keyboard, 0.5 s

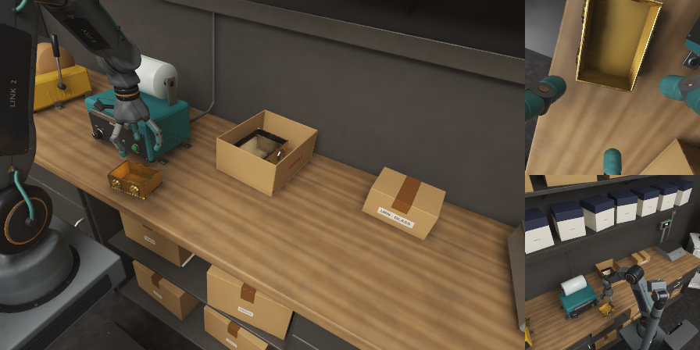R -313 513 757, 5 100 -1, 59 -2 81, 88, tips 0 -52 147, 45 26 147, -45 26 146. Camera 1557, 6 61 79, 100 -10 0

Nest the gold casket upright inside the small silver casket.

> a34 f68 s7 i1 e12
